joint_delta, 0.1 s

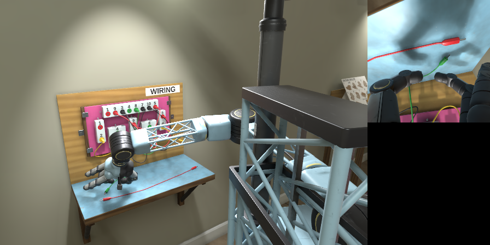R joints -91 81 85 96 -117 78 10, -516 631 783, -18 55 -82, -98 -10 16, 24, tips 0 -25 158, 30 122 159, 0 23 160, -30 123 159. Torso joints 334. Base. Camera -368 -366 1342, 14 95 -29, 99 -15 -1

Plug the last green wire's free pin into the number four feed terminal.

R486507503485494505497499t500500500i500503497m500500500r500503498 T499 B500500500
